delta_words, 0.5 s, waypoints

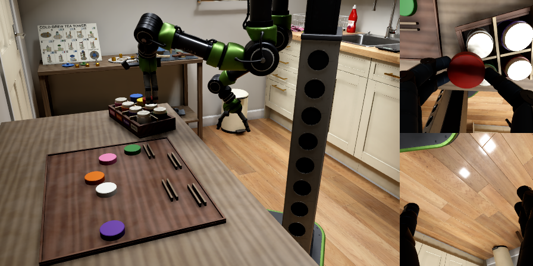R 160 648 1592, 7 99 14, -93 2 36, 126, tips 0 -75 146, 12 74 147, -12 74 147. L -170 354 1143, 1 100 -5, -27 5 96, 41, tips 0 31 145, 12 -28 147, -12 -28 147. Base. Camera 1308, 0 39 92, 100 0 0

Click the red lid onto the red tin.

R right 0i500500500m500500500 L left 12 down 28 away 103 tipaway 1 cw 23 close 16t500481495i500516496m500518495 B500500500
